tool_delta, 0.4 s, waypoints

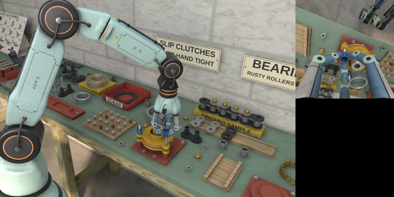R 71 573 779, 0 100 -1, -70 1 72, 17, tips 0 -17 147, 14 8 146, -14 8 147. Base. Camera 707, 0 49 87, 100 0 0

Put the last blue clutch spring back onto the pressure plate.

R499500504500500500485t500507497i494496497m507494497
